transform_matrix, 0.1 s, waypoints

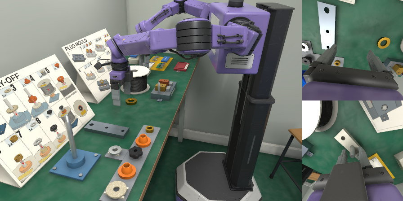R 467 -237 71, 0 0 -100, 72 -70 0, 38. L 515 244 105, 0 0 -100, -24 -97 0, 94. Base. Camera 340 1093 553, 6 -88 -48, -100 -6 -1
right matrix: 0.695 0.719 -0.001 0.467 0.719 -0.695 -0.002 -0.237 -0.002 0.001 -1.000 0.071; gripper: 0.038
left matrix: 0.971 -0.241 -0.004 0.515 -0.241 -0.971 0.000 0.244 -0.004 0.001 -1.000 0.105; gripper: 0.094
base: 0.000 0.000 0.000

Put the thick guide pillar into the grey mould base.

right matrix: 0.701 0.713 0.010 0.467 0.713 -0.701 -0.001 -0.237 0.006 0.008 -1.000 0.072; gripper: 0.000
left matrix: 0.971 -0.238 0.002 0.514 -0.238 -0.971 0.003 0.243 0.001 -0.004 -1.000 0.105
base: 0.000 0.000 -0.001
